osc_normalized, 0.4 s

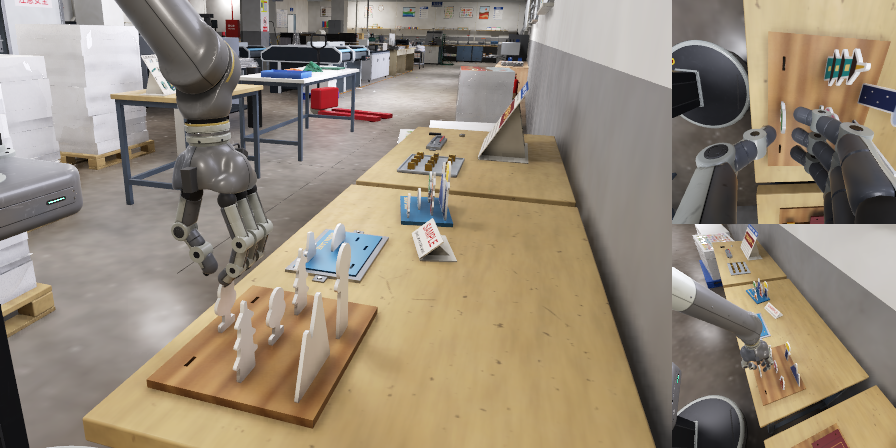R 484 84 120, 6 0 -100, 100 4 6, 20, tips 0 -23 176, 30 21 178, 0 21 178, -30 21 178. Camera 901 -547 439, -34 88 -33, 93 36 2

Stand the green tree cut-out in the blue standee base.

[0.003, 0.001, -0.204, 0.000, 0.000, 0.000, 0.74, 0.000, 0.000, 0.000, 0.000, 0.000, 0.000, 0.000, 0.000, 0.000, 0.000, 0.000, 0.000]
